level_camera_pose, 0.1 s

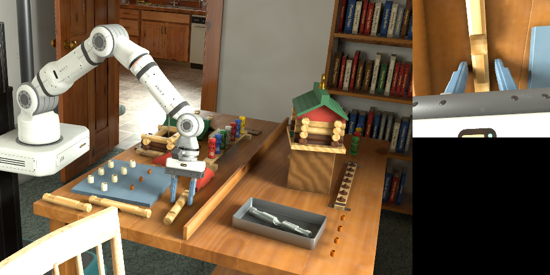R -35 638 1315, -6 97 -25, -97 0 24, 43. Base. Camera 654, 2 32 95, 100 -6 0
R491660579494597475403500524043 B500500500

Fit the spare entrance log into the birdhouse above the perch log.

R491659579494597475403500525043
